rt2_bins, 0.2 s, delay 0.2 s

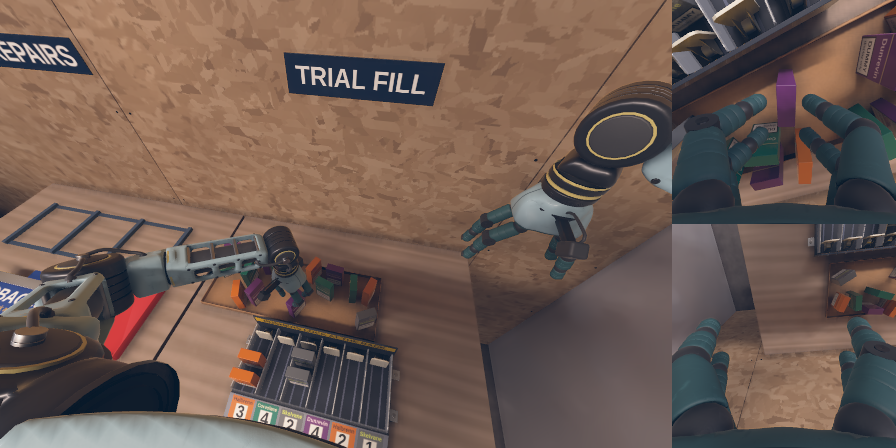R 441 -181 443, 0 0 -100, 0 100 0, 112, tips 19 -66 131, 19 66 131, -19 66 131, -19 -66 131. L 399 233 125, -1 0 -100, 35 94 0, 31, tips 19 24 131, 19 -23 131, -19 -24 131, -19 24 131. Base. Head 17 49. Camera 129 24 786, 63 20 -75, 30 -95 0

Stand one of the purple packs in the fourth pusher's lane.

0 128 128 128 128 128 128 0 128 128 128 128 128 128 128 128 128 128 128 128 128 128 128 128 128 128 184 128 128 128 128 128 128 128 128 128 128 128 128 128 128 128 128 128
